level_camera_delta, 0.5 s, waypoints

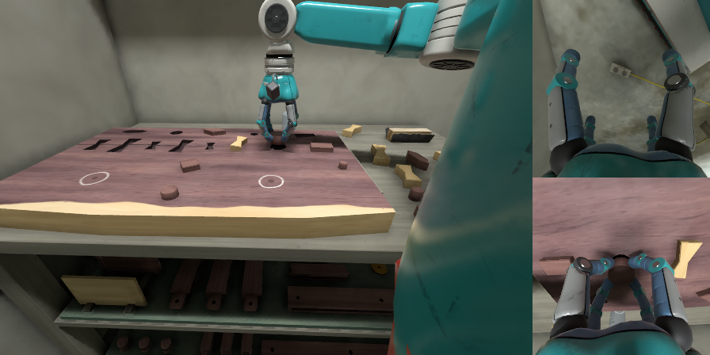R 28 166 486, 1 100 -1, -58 2 82, 33, tips 0 -22 123, 22 0 123, 0 24 123, -25 0 123. L -205 661 -406, 0 100 0, 62 0 79, 126, tips 0 73 123, 73 0 123, 0 -73 123, -73 0 123. Base. Head -52 30. Camera 1040, 0 50 86, 100 0 0

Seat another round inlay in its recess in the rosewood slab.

R501519503500500500485t500508497i493501497m502488495r510502496 L500500500 B500500500
